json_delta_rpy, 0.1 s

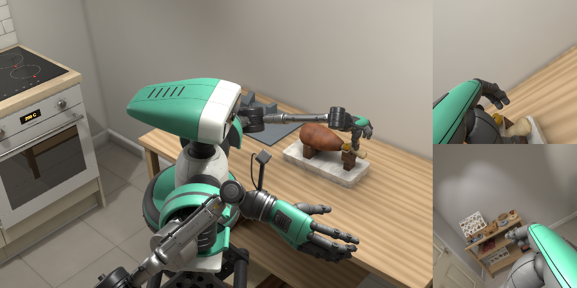R 347 -399 534, 88 28 -38, 33 -94 8, 96, tips 15 -12 123, 21 106 124, 4 106 125, -13 107 122, -28 104 102. L 532 428 178, 16 18 -97, -60 -76 -24, 52, tips 15 -13 124, 23 -80 125, 6 -80 126, -10 -40 66, -21 -39 59. Base. Camera 213 -1267 1325, -10 82 -56, 100 7 -6

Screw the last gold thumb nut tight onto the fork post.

{"left": {"position": {"x": 2.3, "y": 1.6, "z": -12.2}}}
